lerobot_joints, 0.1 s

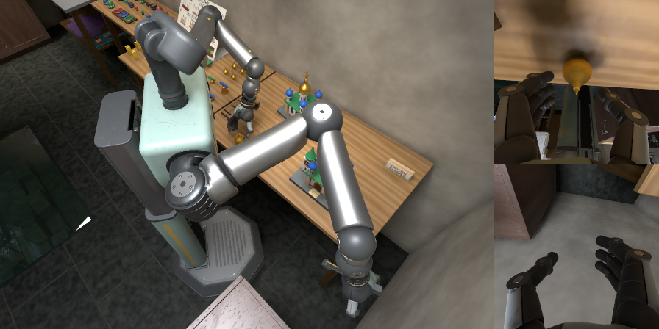R joints 106 -20 105 120 63 -8 123, 466 -489 1005, 25 -23 -94, 67 74 0, 59, tips 0 -39 145, 23 38 146, 0 38 147, -23 38 147. L joints 97 77 -125 136 -68 3 -91, 228 291 875, -31 -21 -93, 56 -83 0, 68, tips 0 43 145, 23 -43 146, 0 -43 147, -23 -44 147. Torso joints 766. Base. Camera 177 -573 1865, 5 56 -82, 99 -16 -5
{"right_j1.pos": 106.4, "right_j2.pos": -20.1, "right_j3.pos": 104.7, "right_j4.pos": 120.1, "right_j5.pos": 63.5, "right_j6.pos": -8.1, "right_j7.pos": 123.0, "right_grip.pos": 47, "right_thumb_x.pos": 0.0, "right_thumb_y.pos": -38.9, "right_thumb_z.pos": 144.7, "right_index_x.pos": 23.0, "right_index_y.pos": 37.9, "right_index_z.pos": 146.5, "right_middle_x.pos": 0.0, "right_middle_y.pos": 37.8, "right_middle_z.pos": 146.9, "right_ring_x.pos": -23.0, "right_ring_y.pos": 37.8, "right_ring_z.pos": 146.6, "left_j1.pos": 96.6, "left_j2.pos": 77.3, "left_j3.pos": -125.3, "left_j4.pos": 136.2, "left_j5.pos": -68.4, "left_j6.pos": 2.6, "left_j7.pos": -91.1, "left_grip.pos": 54, "left_thumb_x.pos": 0.0, "left_thumb_y.pos": 43.1, "left_thumb_z.pos": 145.0, "left_index_x.pos": 23.0, "left_index_y.pos": -42.9, "left_index_z.pos": 146.4, "left_middle_x.pos": 0.0, "left_middle_y.pos": -43.0, "left_middle_z.pos": 146.6, "left_ring_x.pos": -23.0, "left_ring_y.pos": -43.5, "left_ring_z.pos": 146.7, "t1.pos": 765.6, "forward.pos": 0.0, "left.pos": 0.0, "turn_left.pos": 0.0}

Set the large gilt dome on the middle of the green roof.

{"right_j1.pos": 106.6, "right_j2.pos": -20.1, "right_j3.pos": 104.7, "right_j4.pos": 120.1, "right_j5.pos": 63.6, "right_j6.pos": -8.0, "right_j7.pos": 122.9, "right_grip.pos": 47, "right_thumb_x.pos": 0.0, "right_thumb_y.pos": -39.3, "right_thumb_z.pos": 144.7, "right_index_x.pos": 23.0, "right_index_y.pos": 38.2, "right_index_z.pos": 146.5, "right_middle_x.pos": 0.0, "right_middle_y.pos": 38.3, "right_middle_z.pos": 146.1, "right_ring_x.pos": -23.0, "right_ring_y.pos": 38.1, "right_ring_z.pos": 146.6, "left_j1.pos": 89.9, "left_j2.pos": 75.7, "left_j3.pos": -124.0, "left_j4.pos": 133.0, "left_j5.pos": -64.8, "left_j6.pos": -0.8, "left_j7.pos": -93.6, "left_grip.pos": 43, "left_thumb_x.pos": 0.0, "left_thumb_y.pos": 38.3, "left_thumb_z.pos": 145.0, "left_index_x.pos": 23.0, "left_index_y.pos": -34.2, "left_index_z.pos": 146.4, "left_middle_x.pos": 0.0, "left_middle_y.pos": -34.5, "left_middle_z.pos": 146.6, "left_ring_x.pos": -23.0, "left_ring_y.pos": -34.8, "left_ring_z.pos": 146.7, "t1.pos": 764.5, "forward.pos": -0.2, "left.pos": -0.1, "turn_left.pos": 0.0}
